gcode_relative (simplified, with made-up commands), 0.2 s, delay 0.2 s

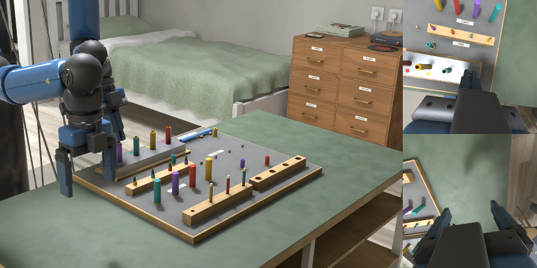R 611 -187 976, 0 0 -100, 0 -100 0, 94. L 387 71 938, 43 0 -90, 0 -100 0, 6. Base. Camera 1453 -784 1474, -63 69 -36, 73 68 3

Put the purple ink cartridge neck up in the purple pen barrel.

T2 G91 G1 X0.5 Y0.5 Z0.2 A0.0 B0.0 C0.0 S21.7
